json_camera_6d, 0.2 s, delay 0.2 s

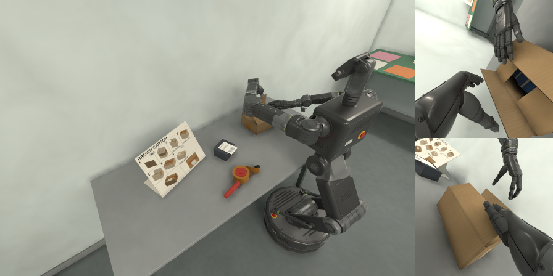R 568 -201 1606, -39 59 71, -89 -45 -12, 28, tips 55 104 74, 26 141 99, 4 154 102, -18 145 98, -40 123 85. L 372 -324 1564, -19 39 90, -84 41 -36, 96, tips 15 13 123, 21 -106 124, 4 -107 125, -13 -106 121, -29 -105 102. Base. Camera 1876, -8 -74 -67
{"right": {"position": [0.568, -0.201, 1.606], "rotation": [-0.241, 0.675, -0.697, -0.887, -0.445, -0.124], "gripper": 0.028, "thumb": [0.055, 0.104, 0.074], "index": [0.026, 0.141, 0.099], "middle": [0.004, 0.154, 0.102], "ring": [-0.018, 0.145, 0.098], "little": [-0.040, 0.123, 0.085]}, "left": {"position": [0.372, -0.324, 1.564], "rotation": [0.510, 0.824, -0.248, -0.839, 0.411, -0.357], "gripper": 0.096, "thumb": [0.015, 0.013, 0.123], "index": [0.021, -0.106, 0.124], "middle": [0.004, -0.107, 0.125], "ring": [-0.013, -0.106, 0.121], "little": [-0.029, -0.105, 0.102]}, "base": [0.000, 0.000, 0.000]}

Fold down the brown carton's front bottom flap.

{"right": {"position": [0.572, -0.208, 1.588], "rotation": [-0.243, 0.692, -0.679, -0.882, -0.449, -0.142], "gripper": 0.027, "thumb": [0.055, 0.104, 0.074], "index": [0.025, 0.140, 0.100], "middle": [0.005, 0.153, 0.102], "ring": [-0.018, 0.145, 0.098], "little": [-0.040, 0.122, 0.086]}, "left": {"position": [0.357, -0.340, 1.584], "rotation": [0.483, 0.866, -0.129, -0.838, 0.415, -0.355], "gripper": 0.096, "thumb": [0.015, 0.012, 0.124], "index": [0.021, -0.106, 0.124], "middle": [0.004, -0.106, 0.125], "ring": [-0.013, -0.106, 0.121], "little": [-0.028, -0.104, 0.103]}, "base": [0.000, 0.000, 0.000]}
